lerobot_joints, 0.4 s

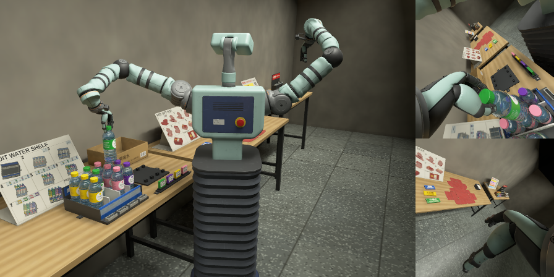R joints 7 130 22 86 152 -94 41, 380 -408 612, 0 0 -100, 100 0 0, 81, tips 13 -10 103, 18 89 104, 3 90 105. L joints 135 98 64 98 -59 -143 -129, -140 537 343, 1 0 -100, -98 19 -1, 20, tips 12 -21 105, 18 -55 106, 3 -52 105. Torso joints 376. Base. Camera -1565 -8 759, 95 6 -30, 7 -100 0
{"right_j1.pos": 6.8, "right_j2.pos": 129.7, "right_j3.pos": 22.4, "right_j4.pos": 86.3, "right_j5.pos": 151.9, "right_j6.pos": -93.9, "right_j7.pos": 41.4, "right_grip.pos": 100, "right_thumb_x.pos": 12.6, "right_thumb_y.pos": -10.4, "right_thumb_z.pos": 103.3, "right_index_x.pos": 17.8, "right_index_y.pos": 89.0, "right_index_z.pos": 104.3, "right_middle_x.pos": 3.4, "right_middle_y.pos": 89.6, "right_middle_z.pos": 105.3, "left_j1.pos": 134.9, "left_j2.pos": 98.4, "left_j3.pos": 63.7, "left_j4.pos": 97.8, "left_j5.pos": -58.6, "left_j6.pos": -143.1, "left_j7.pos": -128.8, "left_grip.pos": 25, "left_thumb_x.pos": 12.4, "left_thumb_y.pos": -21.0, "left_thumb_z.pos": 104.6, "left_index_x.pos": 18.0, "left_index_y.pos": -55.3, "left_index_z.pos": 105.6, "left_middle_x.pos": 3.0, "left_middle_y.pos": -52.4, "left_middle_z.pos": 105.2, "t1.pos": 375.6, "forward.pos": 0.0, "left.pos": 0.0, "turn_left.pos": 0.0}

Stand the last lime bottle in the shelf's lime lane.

{"right_j1.pos": 6.6, "right_j2.pos": 129.8, "right_j3.pos": 22.4, "right_j4.pos": 86.2, "right_j5.pos": 151.8, "right_j6.pos": -93.7, "right_j7.pos": 41.3, "right_grip.pos": 100, "right_thumb_x.pos": 12.6, "right_thumb_y.pos": -10.3, "right_thumb_z.pos": 103.3, "right_index_x.pos": 17.8, "right_index_y.pos": 89.0, "right_index_z.pos": 104.3, "right_middle_x.pos": 3.4, "right_middle_y.pos": 89.6, "right_middle_z.pos": 105.3, "left_j1.pos": 137.0, "left_j2.pos": 112.8, "left_j3.pos": 52.2, "left_j4.pos": 83.3, "left_j5.pos": -39.9, "left_j6.pos": -164.9, "left_j7.pos": -122.6, "left_grip.pos": 7, "left_thumb_x.pos": 13.2, "left_thumb_y.pos": -26.2, "left_thumb_z.pos": 103.3, "left_index_x.pos": 17.0, "left_index_y.pos": -49.3, "left_index_z.pos": 103.6, "left_middle_x.pos": 3.1, "left_middle_y.pos": -51.1, "left_middle_z.pos": 104.8, "t1.pos": 375.6, "forward.pos": 0.1, "left.pos": 0.0, "turn_left.pos": 0.0}
